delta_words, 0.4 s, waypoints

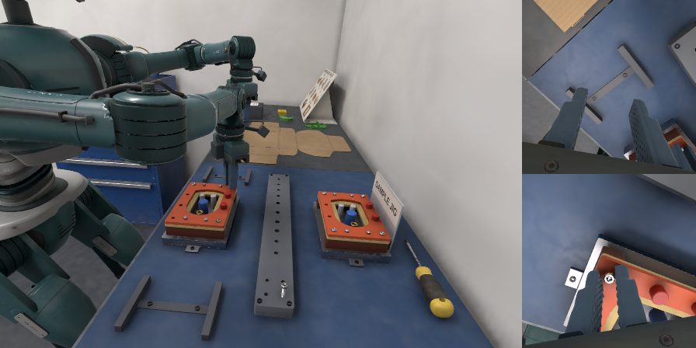R -65 330 631, 0 100 0, 52 0 -85, 14. L -53 225 841, 0 100 0, 54 0 -84, 42. Base. Camera 1202, 2 43 90, 100 -4 0

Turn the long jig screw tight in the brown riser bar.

R up 1 ccw 1 close 14 B500500500
